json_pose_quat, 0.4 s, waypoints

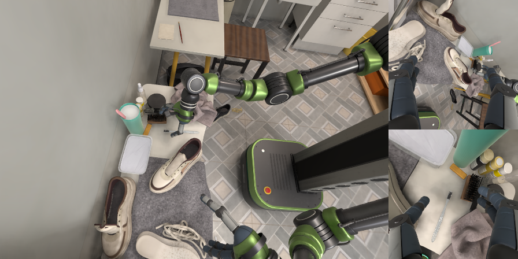R 803 -41 708, 50 1 -87, 47 -84 27, 93, tips 0 -56 146, 12 54 147, -12 54 146. L 652 330 878, 66 -34 -67, 23 -76 61, 126, tips 0 75 145, 12 -74 147, -12 -74 147. Camera 753 314 1400, -8 -44 -90, -99 -6 12
{"right": {"position": [0.803, -0.041, 0.708], "rotation": [0.070, 0.926, 0.275, 0.249], "gripper": 0.093, "thumb": [0.000, -0.056, 0.146], "index": [0.012, 0.054, 0.147], "middle": [-0.012, 0.054, 0.146]}, "left": {"position": [0.652, 0.330, 0.878], "rotation": [0.266, 0.887, 0.223, 0.305], "gripper": 0.126, "thumb": [0.000, 0.075, 0.145], "index": [0.012, -0.074, 0.147], "middle": [-0.012, -0.074, 0.147]}}

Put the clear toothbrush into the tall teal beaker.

{"right": {"position": [0.803, -0.041, 0.698], "gripper": 0.092, "index": [0.012, 0.055, 0.147], "middle": [-0.012, 0.054, 0.147]}, "left": {"position": [0.652, 0.330, 0.868], "index": [0.012, -0.075, 0.146]}}
